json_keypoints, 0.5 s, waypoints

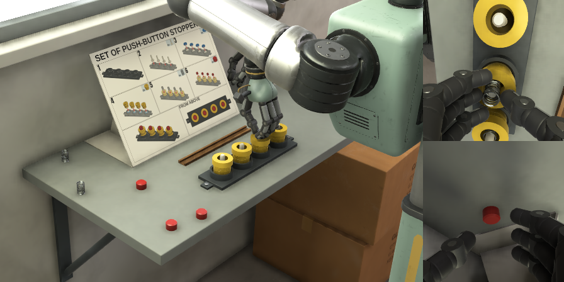R 689 -258 62, 12 49 -86, -95 32 5, 37, tips 0 -28 145, 23 26 146, 0 26 147, -23 26 147. L 415 -38 79, -14 0 -99, 99 0 -14, 18, tips 0 16 144, 23 -11 145, 0 -19 147, -23 -11 145. Base. Camera -557 1239 942, 58 -65 -49, -73 -68 3
{"right": {"points": [674.0, -317.2, 166.1, 715.5, -267.4, 61.2, 661.7, -249.4, 63.8], "thumb": [0.0, -28.0, 144.8], "index": [23.0, 26.0, 146.2], "middle": [0.0, 26.4, 146.6], "ring": [-23.0, 26.3, 146.6]}, "left": {"points": [431.9, -38.0, 198.3, 434.2, -38.0, 76.8, 396.6, -38.2, 82.1], "thumb": [0.0, 16.3, 144.3], "index": [23.0, -10.6, 144.6], "middle": [0.0, -19.3, 146.9], "ring": [-23.0, -10.7, 144.9]}, "base": [0.0, 0.0, 0.000]}

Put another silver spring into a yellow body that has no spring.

{"right": {"points": [674.0, -317.2, 166.0, 715.5, -267.4, 61.1, 661.6, -249.4, 63.8], "thumb": [0.0, -28.3, 144.6], "middle": [0.0, 26.5, 146.2], "ring": [-23.0, 26.6, 147.3]}, "left": {"points": [442.8, -11.3, 225.0, 451.5, -11.4, 102.7, 402.0, -11.6, 109.4], "thumb": [0.0, 24.2, 144.2], "index": [23.0, -22.1, 146.0], "middle": [0.0, -23.1, 146.6], "ring": [-23.0, -22.9, 146.6]}, "base": [0.0, 0.1, 0.000]}
